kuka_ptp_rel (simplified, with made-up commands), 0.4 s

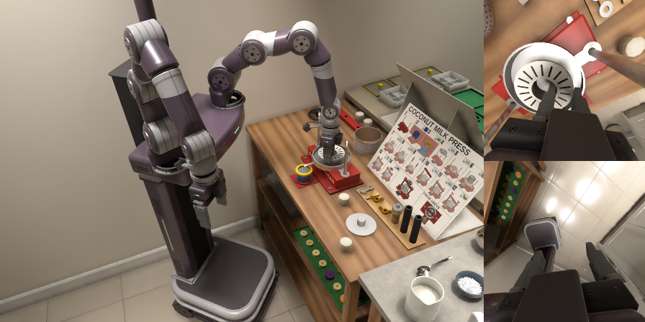R joints 31 -7 26 124 1 36 -31, 282 -320 1084, 1 0 -100, -1 -100 0, 78. L joints 12 50 16 100 0 14 -12, 431 270 864, 0 0 -100, 0 -100 0, 32. Torso joints 786. Base. Camera 741 -895 1831, -40 67 -63, 89 44 -11

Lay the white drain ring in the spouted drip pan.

R: PTP_REL {A1 0.07, A2 -0.04, A3 0.01, A4 0.04, A5 0.02, A6 -0.02, A7 -0.08}
L: PTP_REL {A1 0.23, A2 1.51, A3 0.30, A4 -1.12, A5 0.17, A6 -0.58, A7 -0.35}
L: GRIP(22.6)
